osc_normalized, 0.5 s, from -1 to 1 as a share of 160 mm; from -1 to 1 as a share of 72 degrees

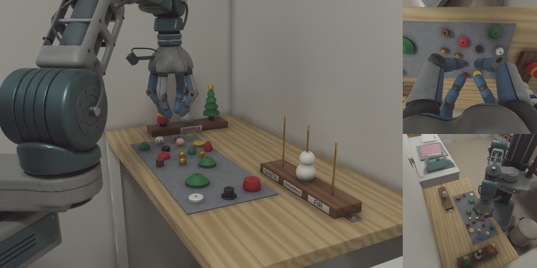R 585 -71 123, 0 0 -100, 100 9 0, 31, tips 0 -25 157, 25 0 158, 0 25 158, -25 0 158. Camera -289 -586 370, 85 43 -30, 44 -90 -2

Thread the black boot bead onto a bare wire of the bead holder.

[0.042, 0.166, -0.396, 0.000, 0.000, 0.000, 0.61, 0.000, 0.000, 0.000, 0.000, 0.000, 0.000, 0.000, 0.000, 0.000, 0.000, 0.000, 0.000]
